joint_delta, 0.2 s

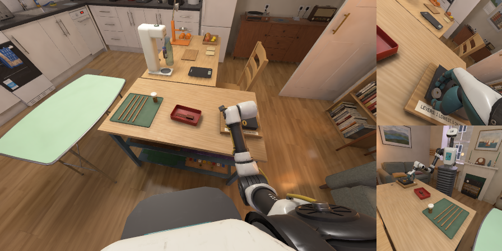R joints 19 14 98 1 -80 20, 531 -346 840, 0 -1 -100, 94 -34 0, 33, tips 15 23 124, 24 70 125, 7 71 125, -10 41 64, -22 39 59. Torso joints 331. Base. Head -9 50. Camera 89 -15 1424, 60 -9 -80, -15 -99 0

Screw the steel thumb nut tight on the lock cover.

R500607498793530233500t500500500i500500500m500500500r500500501l500500500 B500500500
